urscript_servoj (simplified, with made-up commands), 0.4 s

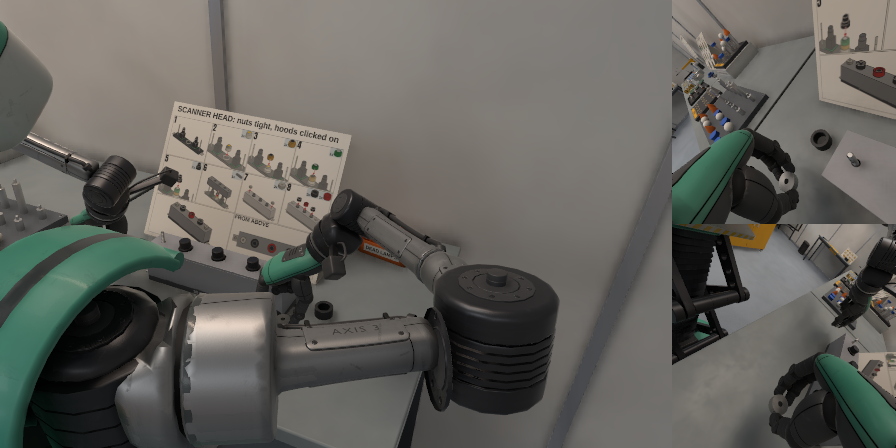R joints 104 64 -106 108 124 -63 -72, 421 -177 66, 0 0 -100, -23 97 0, 16, tips 15 32 124, 23 65 125, 6 61 125, -10 40 59, -21 39 54. L joints 116 40 -119 120 71 -98 143, 445 186 65, 0 0 -100, -43 -90 0, 16, tips 15 -31 124, 24 -62 125, 6 -62 125, -10 -40 58, -21 -39 53. Torso joints 224. Base. Camera -133 -456 598, 82 30 -50, 37 -93 5
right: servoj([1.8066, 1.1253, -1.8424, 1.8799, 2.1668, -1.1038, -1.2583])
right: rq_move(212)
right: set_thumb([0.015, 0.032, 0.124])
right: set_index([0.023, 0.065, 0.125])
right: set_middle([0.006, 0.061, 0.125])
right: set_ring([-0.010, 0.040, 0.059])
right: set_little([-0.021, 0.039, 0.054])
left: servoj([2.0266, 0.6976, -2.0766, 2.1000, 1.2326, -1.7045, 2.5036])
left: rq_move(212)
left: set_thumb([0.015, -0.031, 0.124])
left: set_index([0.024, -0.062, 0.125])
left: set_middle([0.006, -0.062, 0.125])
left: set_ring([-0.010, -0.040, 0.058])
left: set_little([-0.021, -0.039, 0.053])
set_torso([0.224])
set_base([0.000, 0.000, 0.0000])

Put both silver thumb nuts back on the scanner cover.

right: servoj([1.8510, 0.7233, -1.7639, 1.4600, 2.3024, -1.6246, -1.8007])
right: rq_move(251)
right: set_thumb([0.017, 0.050, 0.118])
right: set_index([0.022, 0.054, 0.122])
right: set_middle([0.005, 0.053, 0.122])
right: set_ring([-0.010, 0.041, 0.057])
right: set_little([-0.021, 0.040, 0.052])
left: servoj([2.1433, 0.4054, -2.0580, 1.6762, 1.7087, -1.8403, 2.7550])
left: rq_move(252)
left: set_thumb([0.017, -0.052, 0.117])
left: set_index([0.022, -0.053, 0.122])
left: set_middle([0.006, -0.051, 0.120])
left: set_ring([-0.011, -0.042, 0.056])
left: set_little([-0.021, -0.041, 0.051])
set_torso([0.222])
set_base([0.000, 0.000, -0.0003])
